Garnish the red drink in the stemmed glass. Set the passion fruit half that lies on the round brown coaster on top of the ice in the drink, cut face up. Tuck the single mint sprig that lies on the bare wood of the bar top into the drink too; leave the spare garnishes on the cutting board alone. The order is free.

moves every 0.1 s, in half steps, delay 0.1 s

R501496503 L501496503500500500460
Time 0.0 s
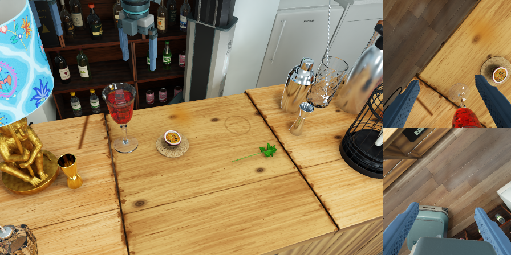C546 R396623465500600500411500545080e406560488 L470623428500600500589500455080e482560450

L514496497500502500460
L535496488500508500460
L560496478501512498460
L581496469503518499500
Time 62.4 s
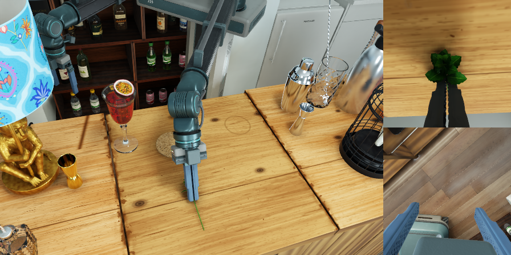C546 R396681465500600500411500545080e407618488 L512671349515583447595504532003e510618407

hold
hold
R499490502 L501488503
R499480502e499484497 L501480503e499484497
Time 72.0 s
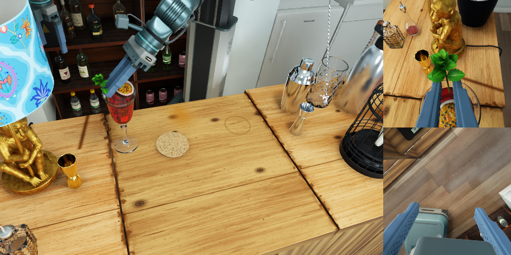C546 R396639465500600500411500545080e406576488 L454620390437570466452500588029e503576435

L499496502500500500540
L501496503500500500537
hold
hold
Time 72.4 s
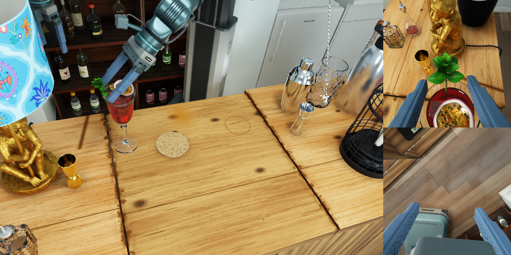C546 R396639465500600500411500545080e406576488 L454620390437570466452500588071e502576435

hold
hold
hold
hold
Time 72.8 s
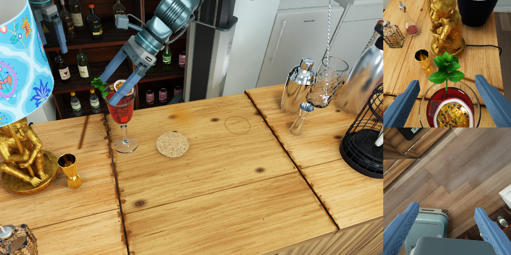C546 R396639465500600500411500545080e406576488 L455620390437570466452500588080e503576435

L503486503496500505500
L509474505493500512500
L519466512492500516500
L530462518491500518500
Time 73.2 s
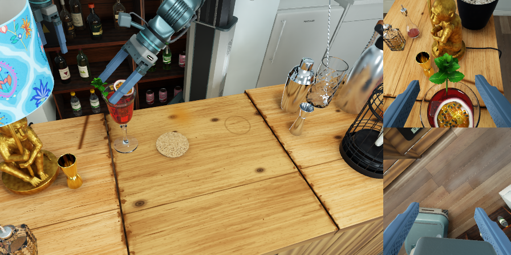C546 R396639465500600500411500545080e406576488 L456617391433565464452500588080e507576438

L545456528488500519500
L562452535488500521500
L574454542488500519500
L580460542491500518500
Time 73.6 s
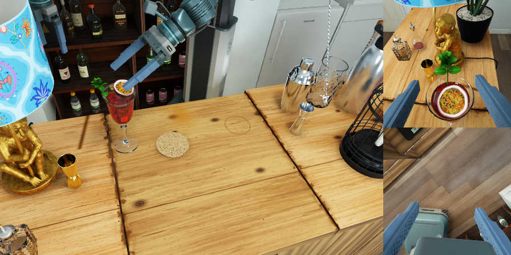C546 R396639465500600500411500545080e406576488 L466609397425552459452500588080e522576448

L576468542492500514500
L570474540494500510500
L553482534
L536490525499502504500
